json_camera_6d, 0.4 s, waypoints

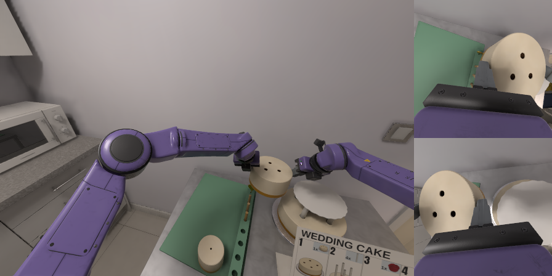R 369 147 624, -14 45 88, 98 20 5, 0. L 186 128 654, 32 50 81, 93 -2 -36, 0. Base. Camera 720, 0 -86 -50
{"right": {"position": [0.369, 0.147, 0.624], "rotation": [0.160, -0.871, 0.465, 0.978, 0.205, 0.046], "gripper": 0.000}, "left": {"position": [0.186, 0.128, 0.654], "rotation": [0.162, -0.868, 0.469, 0.932, -0.022, -0.362], "gripper": 0.000}, "base": [0.000, 0.000, 0.000]}

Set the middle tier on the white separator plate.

{"right": {"position": [0.411, 0.123, 0.621], "rotation": [0.135, -0.882, 0.451, 0.976, 0.196, 0.091], "gripper": 0.000}, "left": {"position": [0.239, 0.109, 0.642], "rotation": [0.125, -0.880, 0.458, 0.933, -0.052, -0.356], "gripper": 0.000}, "base": [0.000, 0.000, 0.000]}
